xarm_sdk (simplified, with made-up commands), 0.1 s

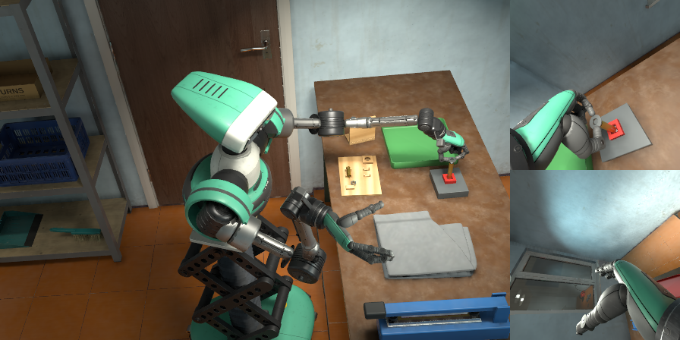R 515 -365 565, 96 23 17, 28 -88 -39, 96, tips 15 -12 123, 21 106 124, 4 106 125, -13 107 122, -28 104 102. L 697 406 125, 2 0 -100, -93 -36 -2, 11, tips 18 -28 107, 18 -64 108, 6 -44 65, -10 -42 57, -22 -41 52. Base. Camera 565 -1276 1574, -26 70 -67, 96 26 -10
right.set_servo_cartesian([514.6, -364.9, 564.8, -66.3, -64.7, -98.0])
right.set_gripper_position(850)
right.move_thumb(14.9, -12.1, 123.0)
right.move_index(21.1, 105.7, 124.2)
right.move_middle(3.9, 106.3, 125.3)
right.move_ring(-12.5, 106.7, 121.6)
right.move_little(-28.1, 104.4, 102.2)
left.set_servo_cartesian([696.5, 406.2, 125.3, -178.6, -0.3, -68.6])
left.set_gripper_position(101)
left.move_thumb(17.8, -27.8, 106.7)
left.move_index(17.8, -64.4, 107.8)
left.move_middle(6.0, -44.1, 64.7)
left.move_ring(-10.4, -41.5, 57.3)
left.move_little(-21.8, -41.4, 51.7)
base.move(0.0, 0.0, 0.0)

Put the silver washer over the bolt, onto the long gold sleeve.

right.move_thumb(14.9, -12.0, 123.1)
left.set_servo_cartesian([696.8, 406.2, 118.9, -178.6, -0.3, -68.6])
left.set_gripper_position(0)
left.move_thumb(18.0, -30.4, 104.8)
left.move_index(18.6, -59.7, 105.9)
left.move_middle(6.0, -44.1, 64.6)
left.move_ring(-10.6, -41.7, 57.1)
left.move_little(-21.4, -41.4, 51.6)
base.move(0.0, -0.1, 0.0)
